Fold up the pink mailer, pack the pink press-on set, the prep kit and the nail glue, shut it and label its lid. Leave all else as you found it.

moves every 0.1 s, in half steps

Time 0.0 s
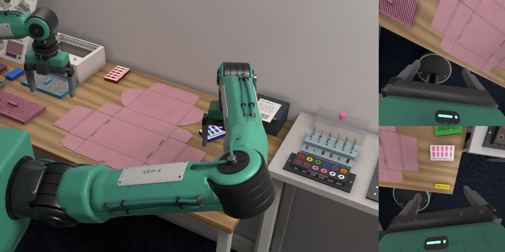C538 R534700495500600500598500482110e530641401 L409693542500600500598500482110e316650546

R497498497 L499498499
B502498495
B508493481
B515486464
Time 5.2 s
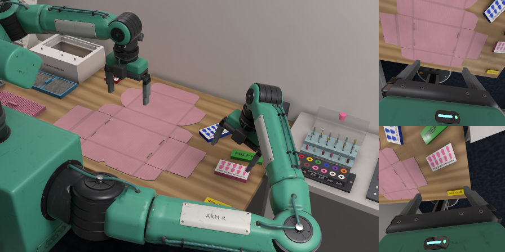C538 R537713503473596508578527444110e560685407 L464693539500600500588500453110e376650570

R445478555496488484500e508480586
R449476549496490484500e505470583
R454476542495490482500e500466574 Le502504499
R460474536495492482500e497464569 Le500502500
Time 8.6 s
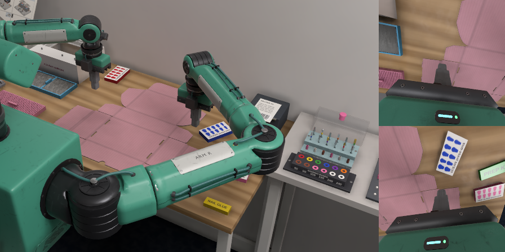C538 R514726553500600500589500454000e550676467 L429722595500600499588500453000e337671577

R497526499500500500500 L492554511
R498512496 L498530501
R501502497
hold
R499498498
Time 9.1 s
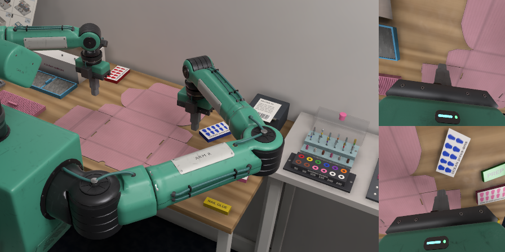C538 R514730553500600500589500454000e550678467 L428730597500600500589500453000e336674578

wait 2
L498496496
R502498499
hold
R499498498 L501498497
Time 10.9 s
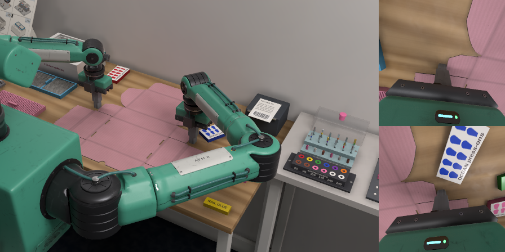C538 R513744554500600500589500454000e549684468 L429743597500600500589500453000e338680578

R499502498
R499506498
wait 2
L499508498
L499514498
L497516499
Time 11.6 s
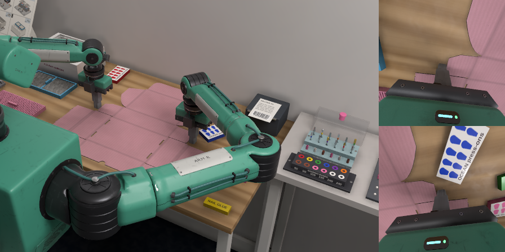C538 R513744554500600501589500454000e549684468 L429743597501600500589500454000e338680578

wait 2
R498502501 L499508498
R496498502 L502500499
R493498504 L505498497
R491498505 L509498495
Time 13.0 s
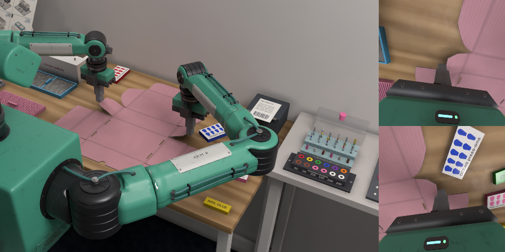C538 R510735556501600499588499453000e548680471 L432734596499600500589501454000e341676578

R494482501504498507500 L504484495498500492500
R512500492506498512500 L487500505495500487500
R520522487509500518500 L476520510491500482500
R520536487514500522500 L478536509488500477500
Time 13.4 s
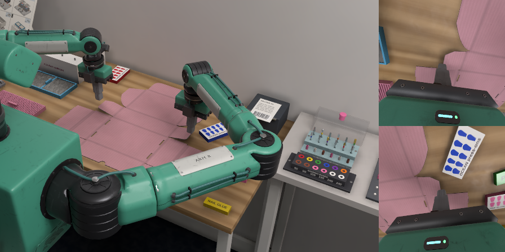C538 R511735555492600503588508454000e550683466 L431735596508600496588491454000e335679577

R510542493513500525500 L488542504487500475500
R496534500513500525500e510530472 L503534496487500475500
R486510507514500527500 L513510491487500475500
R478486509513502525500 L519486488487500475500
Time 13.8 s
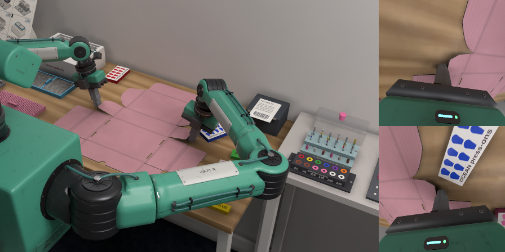C538 R512742555473595513585530456000e553689458 L431741596526595486585470456000e327687576

R473470509508500516500 L524470485493500481500e500502500
R468466512 L529466483e516486505
R460470519 L538468478
R459472521 L541472479
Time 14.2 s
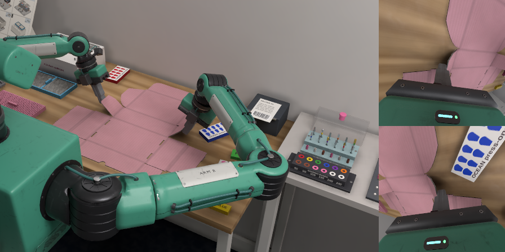C538 R507737557467593517582537457000e553689460 L435735594534593483582462457000e328685576

R458472519500500496500 L542474476502500504500
R457478518498500492500 L541478474504500507500
R458490519495500491500 L540490477506500511500
R460502519494500489500 L539502480506500511500
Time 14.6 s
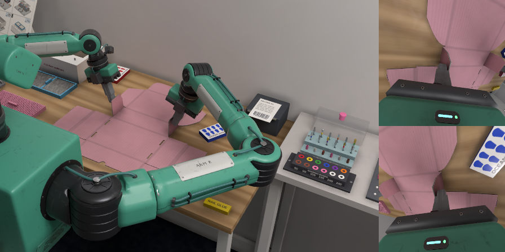C538 R497732563471595515584532457000e549687469 L445731589529595485584467456000e338683578

R464512517494500489500e474492545 L535512480506500511500
R467520515495500491500e476496540 L531520482505500509500
R472526512e480506531 L526526484
R476530510 L522530486
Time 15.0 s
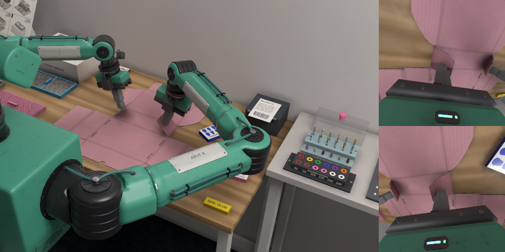C538 R490736566477597512586526456000e544686476 L453735585523597488586474455000e347682578

R483530507 L515530490
R488524504 L510524493
R496500500 L503500496
R504472495 L494472501
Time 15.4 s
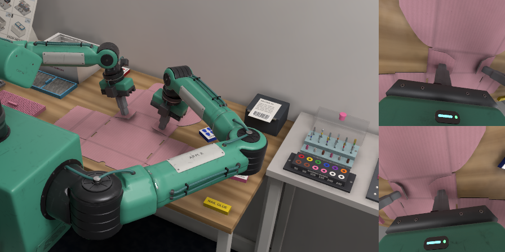C538 R487741568477597512586526455000e543688478 L455740584523597488586474455000e350685578

R517446489 L481446507
R526434477499500498500 L468434508501500502500e476466501
R528432454495500491500 L449430497504500507500e465454498
R519440432493500486500 L432440477507500514500
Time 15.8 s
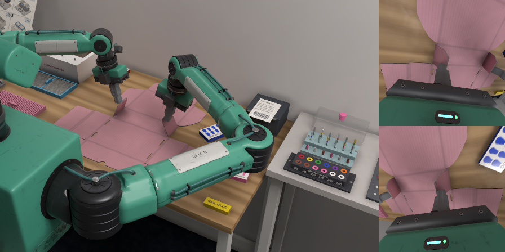C538 R492730564478597511586525455000e546682474 L450729585522597488586475455000e344677578

R511460413493500486500e524464458 L422460457508500516500
R503480402493500486500 L420482445507500514500
R498496397494500488500 L419496439505500513500
R497502398494500489500 L419502439504500512500e443492489
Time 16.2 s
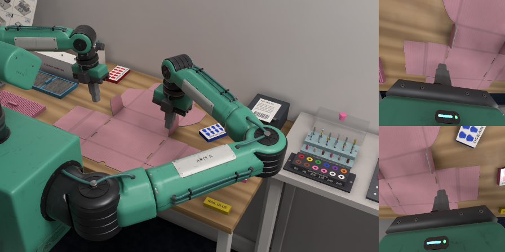C538 R493723542490599506588512454000e552676463 L431722574511599495588488454000e332672577

R496506396493500490500 L419504436506500511500e446490487
R494508397493500490500 L419506436506500511500e450492486
R494520402493500490500 L422520437503500510500
R494530411494500492500 L432532443503500510500
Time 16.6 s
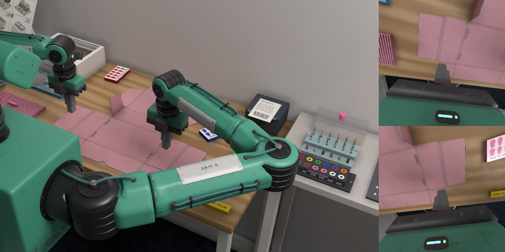C538 R492724523497600503589504454000e556675451 L415723562504600499589496454000e319671573

R494540436495500496500 L451540458
R494540463 L473540474
R495526482 L486526487
hold
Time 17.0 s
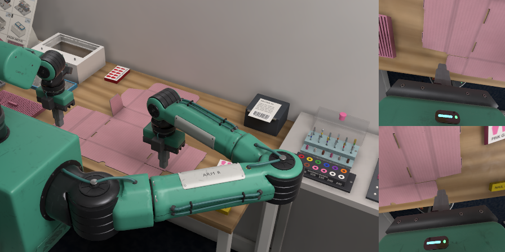C538 R491733511499600500589500454000e558679446 L406732555501600500589499454000e314675572

hold
R499498498
R499504498 L499502498
R498528496 L500528496
R495552494 L500552491
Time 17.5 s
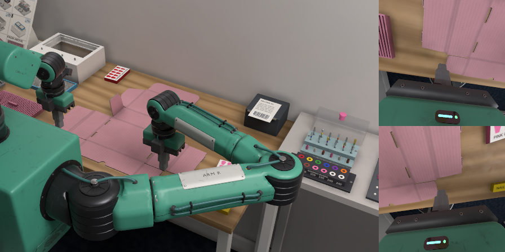C538 R491735510499600500589500454000e558680446 L406735554501600500589499454000e314676572

R495554496 L500554491
R498542496 L500540496e508514503
R499522498 L499522498
hold
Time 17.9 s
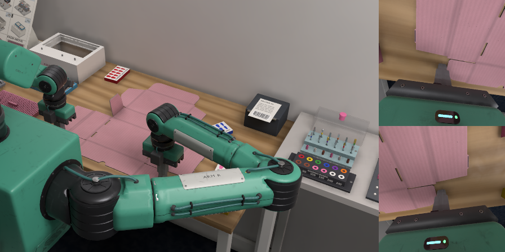C538 R491744510500600500589500454000e558684446 L406743553501600500589499454000e315680572

hold
R497502499 L503500496
R494498501 L504498495
R490498503 L508498494
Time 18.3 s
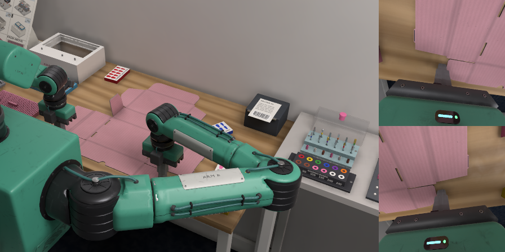C538 R490744510500600500589500454000e558684446 L407743553501600500589500454000e316680573

R490498503 L508498494500500500500
R492498502
R494494501 L503494496
R492484502 L504484495
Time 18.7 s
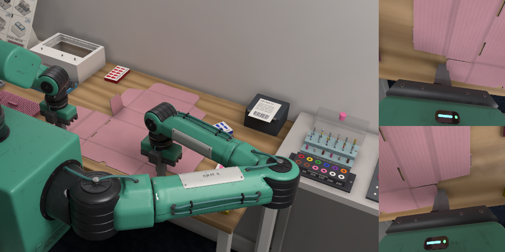C538 R490744511500600499589500454000e557684448 L407743553500600500589500454000e317679573

R492474502 L506472495
R487466505 L510464493
R483462507e494476519 L516462492
R480462508e495478521 L520464490
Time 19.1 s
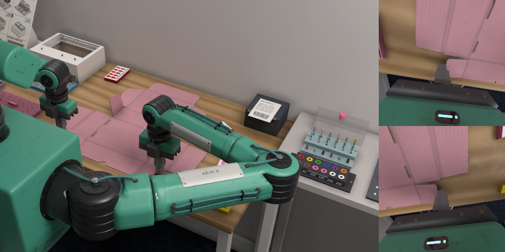C538 R488737511500600499589499454000e557681450 L409737552499600500589501454000e318676573

R480468508 L520468490
R495484503504498507500 L505484497496500493500
R512502494508500512500 L487502505494500488500
R520520487511500517500 L475522508491500482500
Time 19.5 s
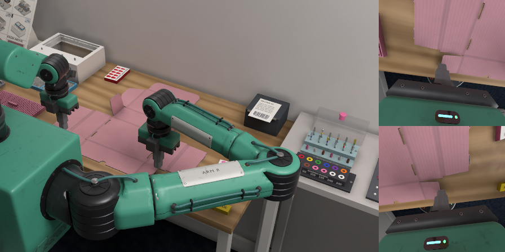C538 R488734512496600502589504454000e557680447 L409734552504600498589496454000e316676573

R519536485512500523500 L477534508490500476500
R510542493513500525500 L488540504489500474500
R497534499513500525500 L502534499487500475500
R486510507514500527500 L514512493486500473500
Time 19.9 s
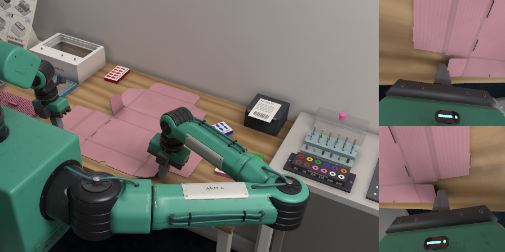C538 R490741510481598510587521455000e560687432 L407741553519598490587478455000e302683566

R479486511514500527500 L521488489486500473500
R474472511508500516500 L524472485492500484500e497492499
R468466512 L529466483e521484514
R459468517501500502500e496490545 L538468478499500498500
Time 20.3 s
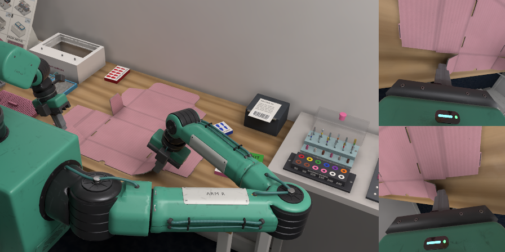C538 R485737513467593517582537457000e560687430 L412737550533593483582463457000e300683565

R459472521e494486553 L539470480
R458474519498500496500 L540472477502500504500
R457480518496500493500 L540480477504500507500
R458490519497500490500 L540490477506500508500
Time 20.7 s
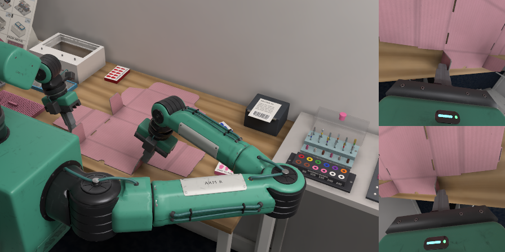C538 R476732517469594516583535456000e558684443 L420731546531594484583465457000e312681571

R460502519496500488500 L538502478507500510500
R464514517494500489500 L535512480506500511500
R467520515495500491500 L531520482505500509500
R472526512 L526526484
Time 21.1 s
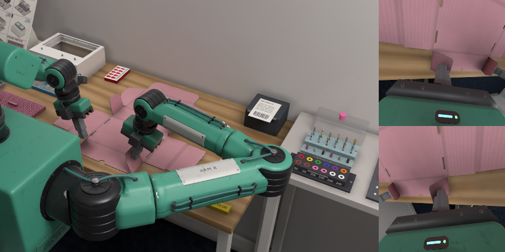C538 R468735522477596512585526455000e554684458 L428734542523596488585474455000e327680576

R478530509 L522528486
R483530507 L517530489
R488524504 L510524493
R496500500 L503500496
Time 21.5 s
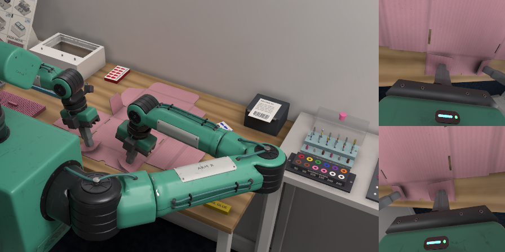C538 R465741524477597512586526455000e552687462 L432740540523597488586474455000e332683577

R504472495 L494472501
R517448489 L481448507
R527436483499498498500e515460472 L471434513e469462492
R531432486498492492500 L467432510504508507500
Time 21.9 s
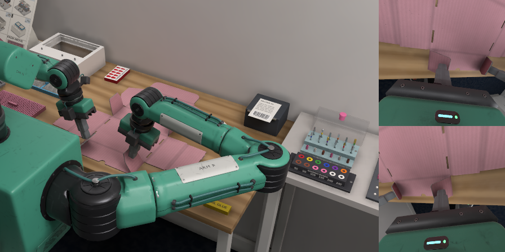C538 R468732522477597512586526456000e554682458 L429731542523597488586474455000e327678576

R532436492495486487500 L466436504508514512500
R528450497495486487500 L472450503508514512500
R519464497497490490500 L480464501506510508500
R510480497499494494500 L488480499505506504500
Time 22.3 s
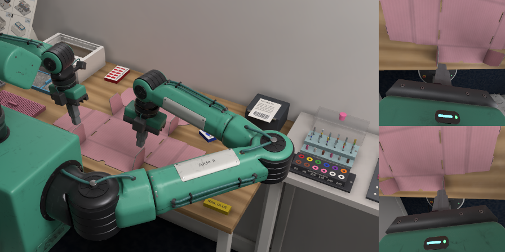C538 R474720521485599508591517463000e554675458 L423720543515599492583483446000e326670575

hold
R499498498
hold
hold
hold
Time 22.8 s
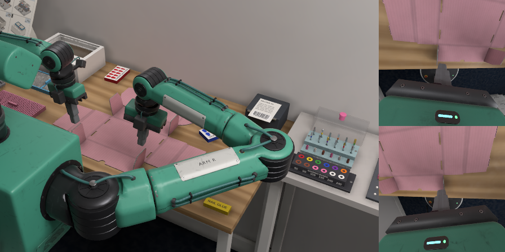C538 R474720521486599507592516464000e554674458 L422719543514599493582484445000e326670575

R511496521498484496540 L511496478508522503529
R525494548499464494540 L524492456516544505500
R537494567500450491540 L534490444522556507500e587468511
R545492578501442488540 L536490439523562506500
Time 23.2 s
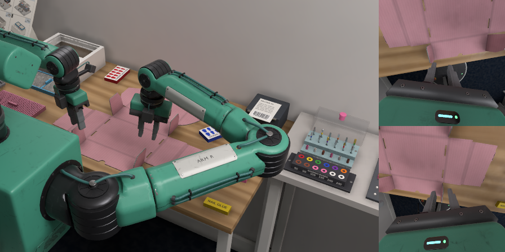C538 R479719530489599504598512487039e551674463 L427718535510599500564493424029e338666577

R546488584501436488540e474490550 L538492435523564506500
R543490583501436488500e470488551 L543494435522564507500
R542492580501436488500e471494549 L551500433522564507500
R539496575502434490500e470498547 L560506433522564507500
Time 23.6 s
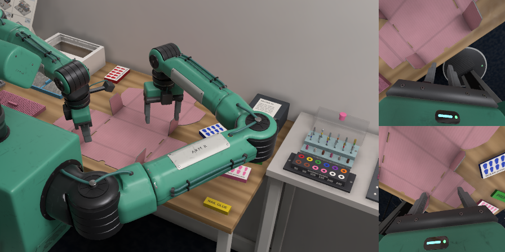C538 R488717546495600500596504528079e546672474 L435717523508599511526509404029e363659576

R532500567502434495500e475500538 L570514435519560506500
R525506557503434496500e478506532 L575522436516556505500
R520514551503434496500e478510532 L577528440516552505500
R515526542502438499500e481516528 L575536445513548504500
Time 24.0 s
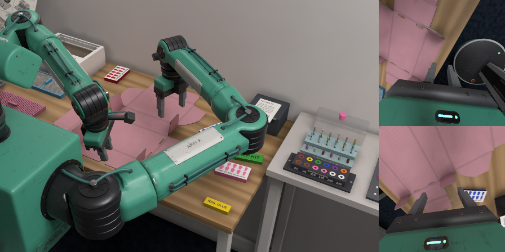C538 R496719562500600499566501575079e541673481 L453722507510597523477525406029e390657567

R508554528502454499500e489528517 L565554460511540503500
R504580512502474499500e496542509 L551570480508528503500
R499574503502488499500e501538502 L530568498504514500500
R497556499 L513556507
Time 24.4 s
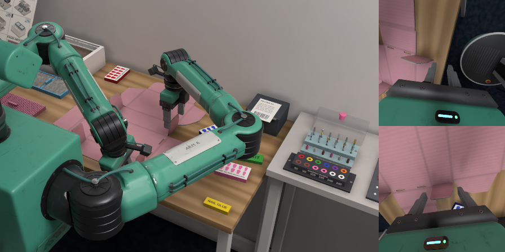C538 R497733566500600500546500589079e539680483 L465736502513596526456529415029e404664561

R495528498 L501530506499502498500
hold
hold
R499498498
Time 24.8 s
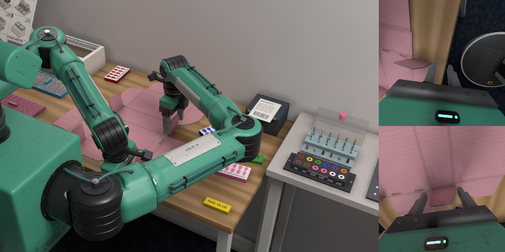C538 R497737565500600500546500589079e540682483 L465740503514596526455529416029e404666561

hold
hold
hold
L496498502
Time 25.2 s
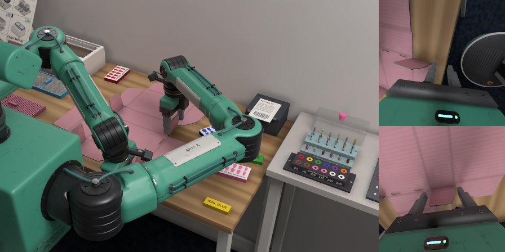C538 R497737565500600500546500589079e540682483 L465740503514596526455529415029e404666562

hold
hold
hold
R496496493 L503500505500498500500
R494496488 L506500511
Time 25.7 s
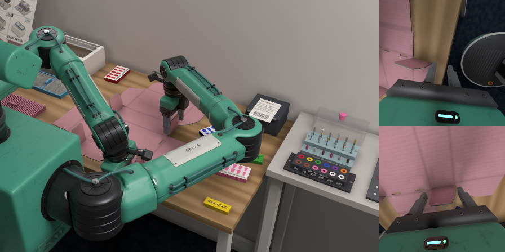C538 R497737565500600500546500589079e540682482 L466740504514596526456529415029e404666562

R493496486 L506500512
R491496487 L506498511
R493494490 L502492508505500497500
R494492492 L503486510509500495500
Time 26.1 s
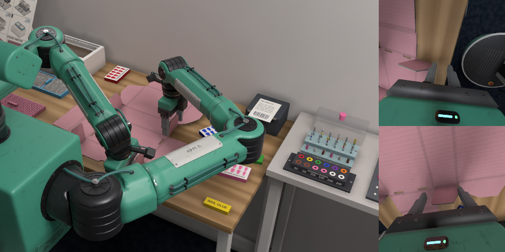C538 R496736563500600501546499589080e541681481 L467739506514595527456530415028e403666562

R493488490 L504484512512500494500
R492486488 L506480515514500493500
R490484485496498502500 L507478519516500492500
R489482483493498504500 L509476522520500490500
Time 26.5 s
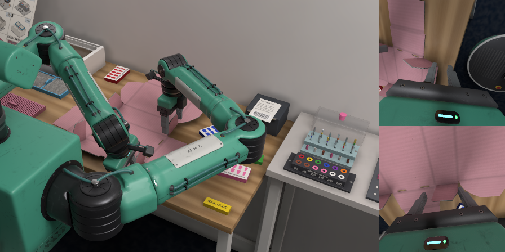C538 R496733562500600501546499589081e542680480 L468735508518592535458540419028e404662561

R485482481490500503500 L512478528521500489500
R484482477488500504500 L516480530523500488500
R484482474488498506500 L516484535525500487500e509472486
R483484473488498506500 L518488538525500487500
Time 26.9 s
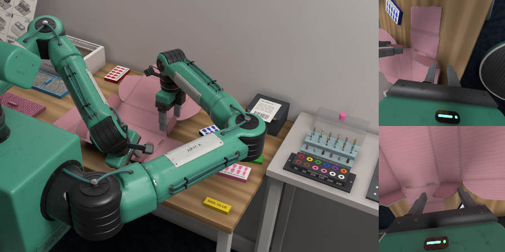C538 R494729558498600496546505589080e542678480 L471731514526583550462556427029e406655558

R483486471491500505500 L518494538523500488500
R481490467491500505500 L518498538523500488500
R482494466 L518500538523500488500
R482498469490498503500 L516504535521500489500
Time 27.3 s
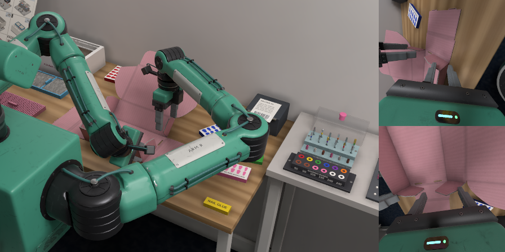C538 R491725553495600493546508588080e543677479 L475729521533570563468571438029e408652555

R481502467 L514506531520500490500
R481508467 L511508526516500492500
R482512469496500502500 L508508520512500492500
R483516473498500501500e508506489 L506508515508500494500
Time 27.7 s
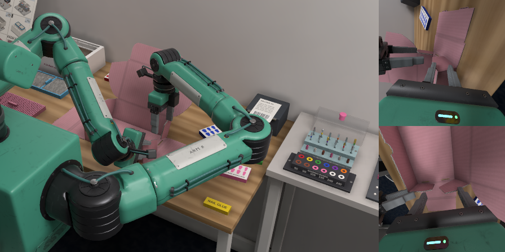C538 R488724547496600492546509588080e544677477 L477730526537559572473581448030e411652553

R486520478502500499500e506500490 L505506513
R489522483505500497500e508504489 Le499500498
R493520486507500496500
R494520489507500496500
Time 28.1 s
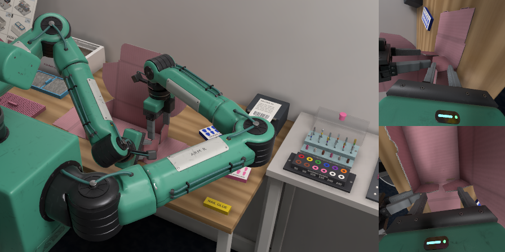C538 R486726544499600499546502589079e546677473 L478730527538557573474582449030e411652552

hold
R496514497497498499500
R497512499
hold
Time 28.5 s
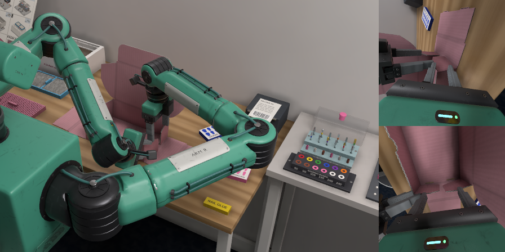C538 R486727543501600502546498589079e546677473 L478730527538557573474582449030e411652552

R497512499496500502478 L500506504500500500470
R496516497
R497516495
R497516495 L497524508
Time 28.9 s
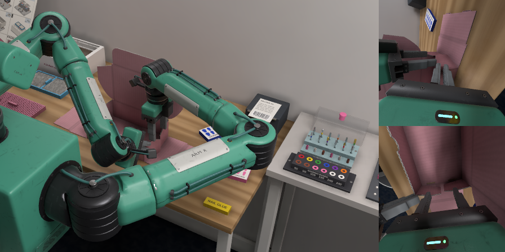C538 R485728542500600502546498589057e547677473 L478728526539555574475583451008e412650552

R497518495496500500500 L497522506
L487506496490500503500
L470486486486496503500
R496518497 L442466487476486497500
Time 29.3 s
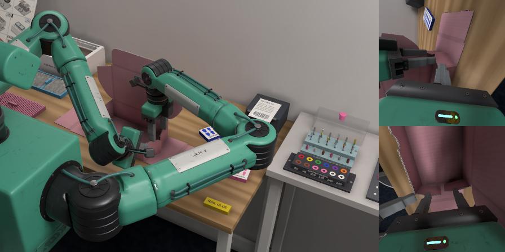C538 R485728542500600501546499589056e547677473 L476727525537558572475581447000e410650553

L416448485464478492500
L405448491459474490500
L402454497460472492500e398498555
L400464511462468493500e391502550
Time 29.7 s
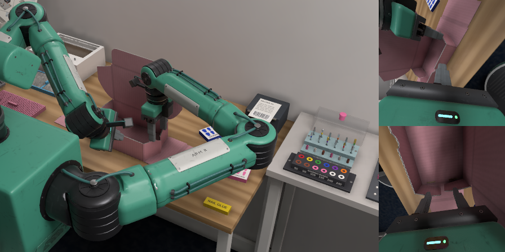C538 R485728542500600501546499589056e547677473 L456716523530575560491564424000e391649564

L401474527462464493500
L402488542465462493500
L403496553469460496500
L408498557471460497500
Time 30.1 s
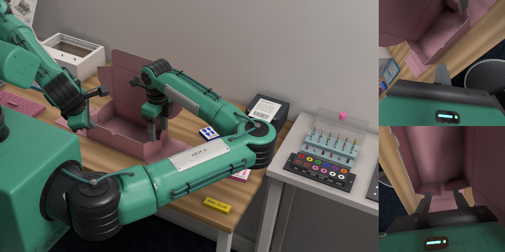C538 R485728542500600501546499589056e547677473 L435712532519587545518542411000e362653574

L410500556471462497500
L410500556470462495500e348532498
L412502557470462498500e353532486
L420506564470458498500e366536477
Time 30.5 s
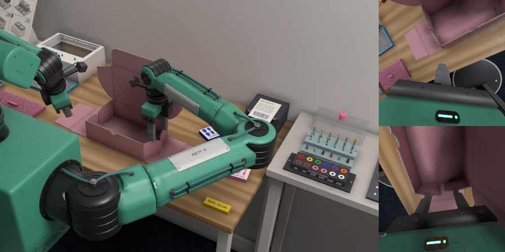C538 R485728542501600501546499589056e547677473 L418712543512594531541524412000e329661574

L430512573472456499500e384538472
L449520583475454500500e420536476
L471530587476454501500e457530486
L492536592479456504500
